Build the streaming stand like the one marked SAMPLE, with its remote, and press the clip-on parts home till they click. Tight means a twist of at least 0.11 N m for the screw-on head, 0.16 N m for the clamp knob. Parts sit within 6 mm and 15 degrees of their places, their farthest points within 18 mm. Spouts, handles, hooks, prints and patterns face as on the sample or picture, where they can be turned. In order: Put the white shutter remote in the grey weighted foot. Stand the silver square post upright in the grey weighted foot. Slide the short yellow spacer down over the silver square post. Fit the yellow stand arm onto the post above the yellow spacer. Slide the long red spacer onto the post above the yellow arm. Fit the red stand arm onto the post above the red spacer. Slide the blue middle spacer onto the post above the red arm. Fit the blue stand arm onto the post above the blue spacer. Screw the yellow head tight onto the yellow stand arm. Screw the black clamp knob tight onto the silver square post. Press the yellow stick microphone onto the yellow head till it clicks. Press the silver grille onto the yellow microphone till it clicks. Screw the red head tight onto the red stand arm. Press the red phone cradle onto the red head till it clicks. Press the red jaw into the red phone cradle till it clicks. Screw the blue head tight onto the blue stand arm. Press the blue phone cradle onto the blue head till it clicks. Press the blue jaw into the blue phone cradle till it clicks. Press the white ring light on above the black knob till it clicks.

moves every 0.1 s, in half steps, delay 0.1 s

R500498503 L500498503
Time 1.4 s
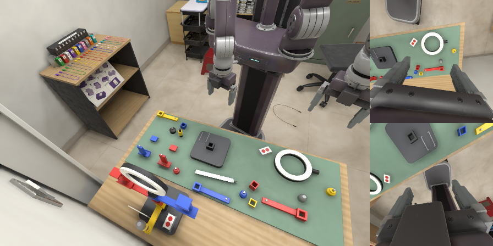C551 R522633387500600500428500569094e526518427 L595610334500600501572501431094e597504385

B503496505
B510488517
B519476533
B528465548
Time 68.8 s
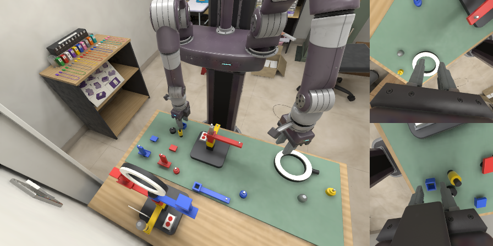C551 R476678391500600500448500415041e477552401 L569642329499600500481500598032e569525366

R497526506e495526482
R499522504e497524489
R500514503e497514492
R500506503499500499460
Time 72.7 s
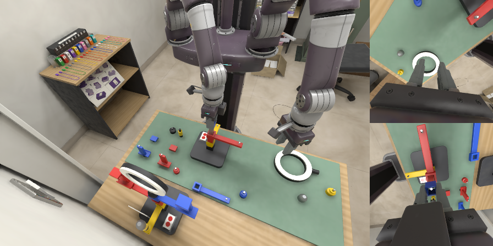C551 R510637355499600500457499410024e498531404 L569642328499600500481500598032e569525366

R497508503
hold
R500498503
R500498503
R500500503
R497512503
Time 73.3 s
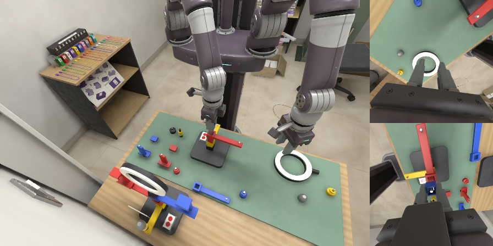C551 R510639355499600499457499410024e498532403 L569642328499600500481500598032e569525366

R499526501
R499536501
R500536503
R499528504
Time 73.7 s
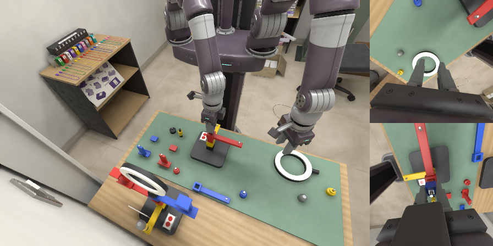C551 R510644355499600500457499410024e498536401 L569642328499600500481500598032e569525366

R500516503
R499508504
R499502504
hold
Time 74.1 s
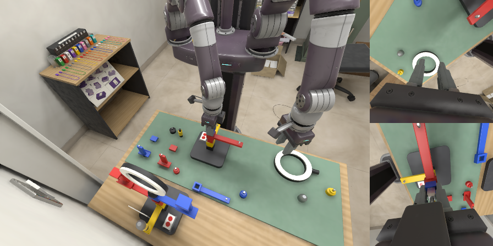C551 R510648355499600499457499410024e499538400 L569642329499600500481500598032e569525366

hold
R499498501500500500500
hold
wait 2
R500498503500500500512 L483506498499506499505
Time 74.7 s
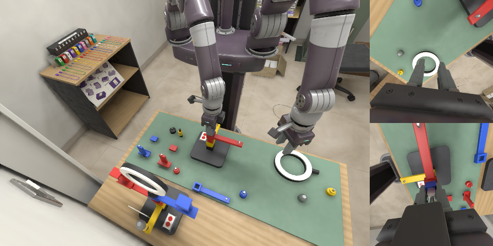C551 R510648355499600499457499410024e498538400 L569642328499600500481500598032e569525366

R500496503 L462518491499512499500
R499480501 L436532484500520500500
R494464503 L419540476500526500500
R482460508500504500500 L404548473500528500500
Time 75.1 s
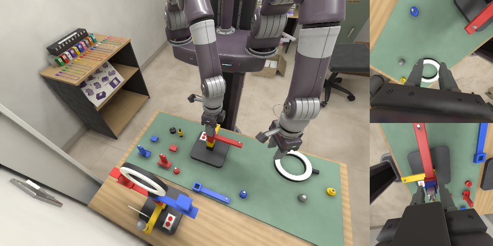C551 R510646355499600499457499410036e498538400 L560647326500600500491500600037e564529364

R464464515500508500500 L397552472500530500500
R433480525501516499500 L394552469499530501500
R406494533501524499500 L394552469499528501500
R389502536500530500500 L394552469499526501500
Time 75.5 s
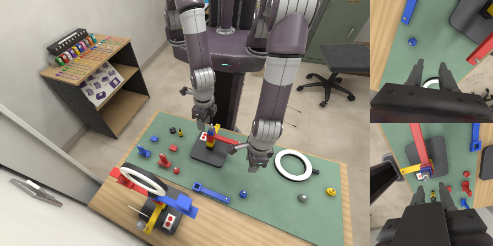C551 R500640358500600500450500413036e494531404 L540659319501600501512499599037e551540358

R384502539500532500500 L394552469499526501500
R381502542500534500500 L394552469497524503500
R381502542501536501500 L396552471497524503500
R381504542501538501500 L401550471499522501500
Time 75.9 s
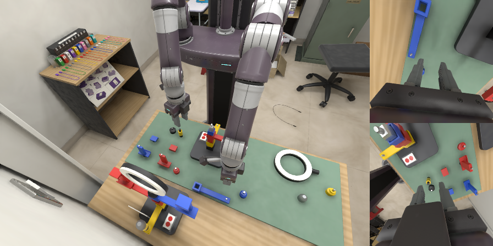C551 R476641366501600499431500427036e480527407 L518670313501600501529499596037e538556354

R381504539501538501500 L410546473499518501500
R385504538500536503500 L431536480497512503500
R395502536500534503500 L453522486497508503500
R420502529501528501500 L477510492
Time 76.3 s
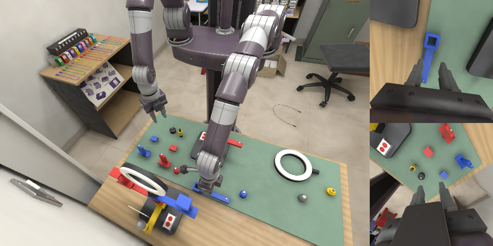C551 R452642374501600499415500448036e466527410 L502679308500600501540499592037e529575355

R445500520501518501500 L491502497499502501500
R472500512500510503500
hold
hold
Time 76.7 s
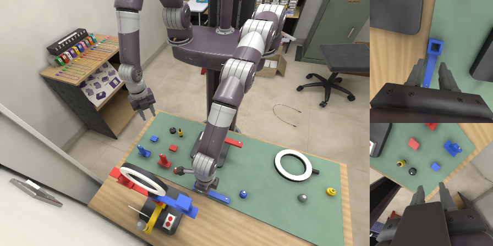C551 R441642377500600500409500458036e458527413 L500680307500600500542500591037e528580355

hold
hold
R500498500
L503498503
hold
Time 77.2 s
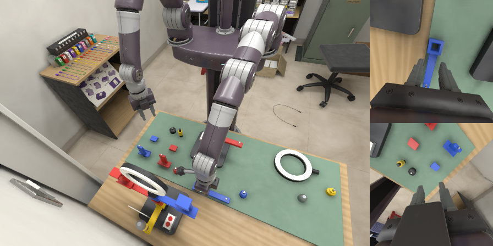C551 R441642377500600500409500458036e458527413 L500680307500600500542500591037e528580355

hold
hold
L503514503499502499500
L504530501
L503536503
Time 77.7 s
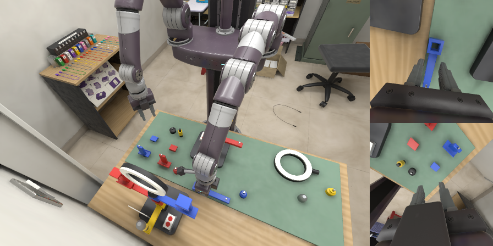C551 R441642377500600500409500458036e458527413 L500681307500600500542500591037e528581355

L501528501
L501516501
L501506501499500501463
L501500501
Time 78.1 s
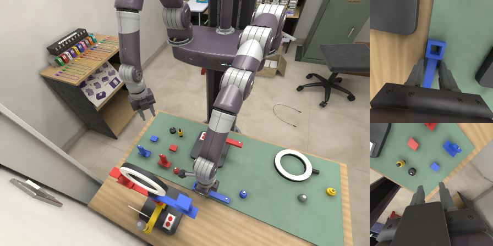C551 R441642377500600500409500458036e458527413 L500688307501600500542500591037e528588356

hold
hold
L503496503
L502476504500504500500
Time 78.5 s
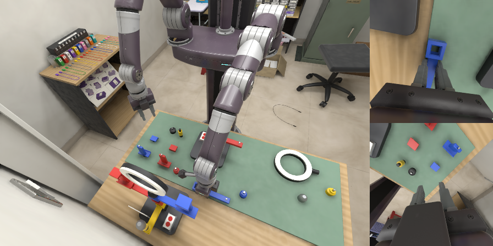C551 R441642377500600500409500458036e458527413 L500688307500600499542500591021e528588356

L502450504500510500500
L500428506500530500500
L502418510501550499500
L500408514501566499500
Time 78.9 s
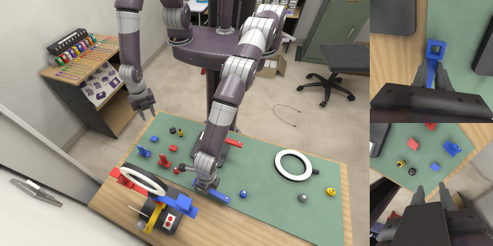C551 R441642377500600500409500458036e458527413 L500678308500600499555501583021e528578355

L502400516501574499500
L502398516501578499500
L502398516501578499500
L502398516501578499500
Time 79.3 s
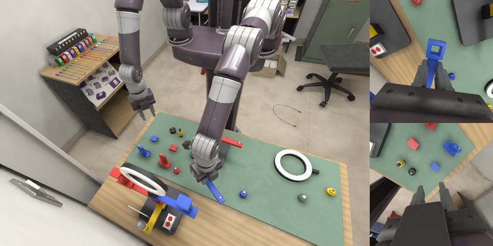C551 R441642377500600500409500458036e458527413 L500658310499600499589501545021e529558357

L502402518501580499500
L501412525501580499500
L501422534501578499500
L501436542501578499500
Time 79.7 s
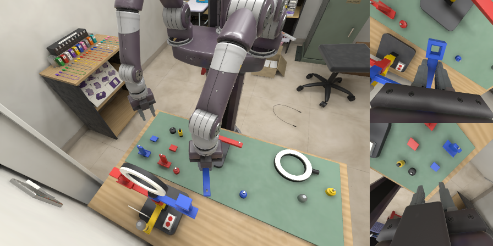C551 R441642377500600500409500458036e458527413 L500639314499600499599501490021e530542362

L500448552501578499500
L501460561501580499500
L499470568501580499500
L498482575501578499500
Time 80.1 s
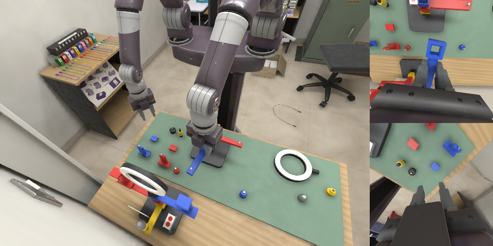C551 R441642377500600500409500458036e458527413 L500630325499600500579500438021e532530370

L498490581501578499500
L498498584501578499500
L498502584500580500500
L498508581500580500500
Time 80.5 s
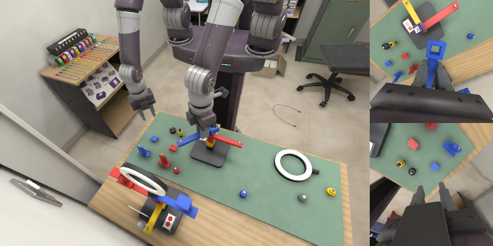C551 R441642377500600500409500458036e458527412 L500628341500600500534500406021e532522379

L500512576501578499500
L499520571501574499500
L501524564503570500500
L500524547501554501500
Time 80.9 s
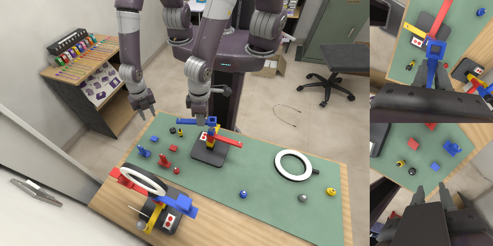C551 R441642377500600500409500458036e458527412 L499631355500600500486500401021e531519387

L501520531501538501500
L501512517500520500500
hold
L501498501
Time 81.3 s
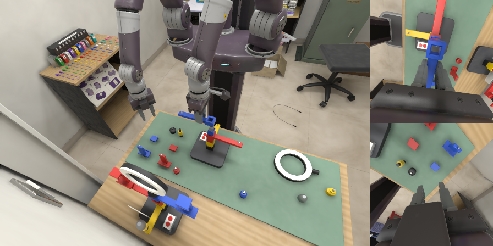C551 R441642377500600500409500458036e458527412 L499636362500600500457500410021e529520388

hold
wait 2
L506512500500498503500
L508524497502498504500
L508528497
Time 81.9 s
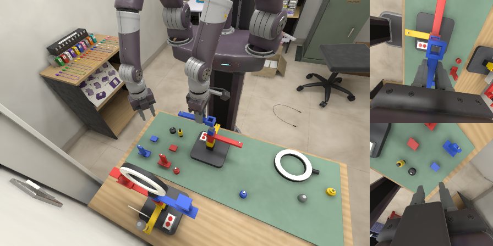C551 R441642377500600500409500458036e458527412 L500636362500600500458500409021e529520388

L506524500
L501520501
L501516501
L501508501
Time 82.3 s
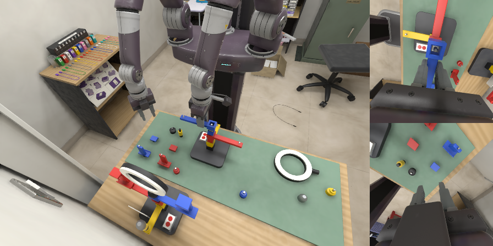C551 R441642377500600500409500458036e458527412 L501642361499600501458500409021e528524385

hold
hold
L501506501
L501514501
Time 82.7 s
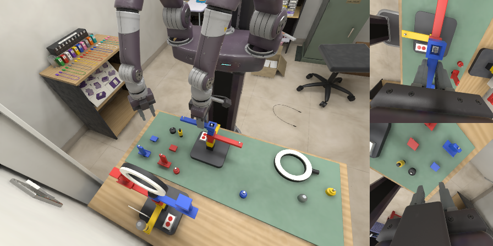C551 R441642377500600500409500458036e458527412 L501643361498600501458500409021e527525385

L501516501
L501512501
hold
hold
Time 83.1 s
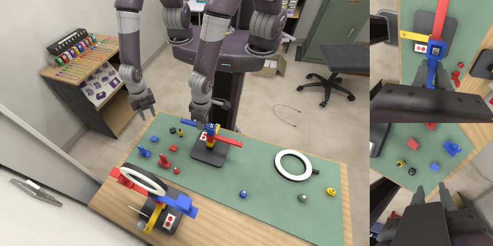C551 R441642377500600500409500458036e458527412 L500646361499600501458500409021e526527384

hold
L501502501
L501498501
hold
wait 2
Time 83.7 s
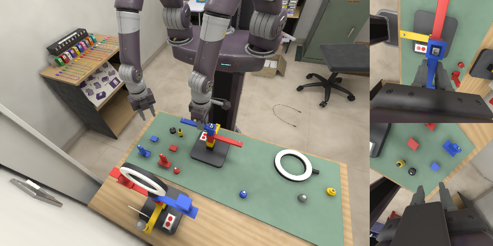C551 R441642377500600500409500458036e458527412 L500646361499600501458500409021e526527384

L501500501500500500511
hold
L501496501
L501482501
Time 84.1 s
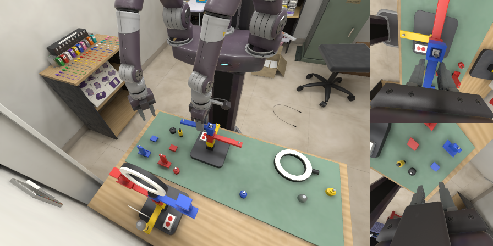C551 R441642377500600500409500458036e458527412 L500646361499600501458500409032e526527384

L503462503
L504442501500498500500
L508432500500494500500
L521444492500482500500
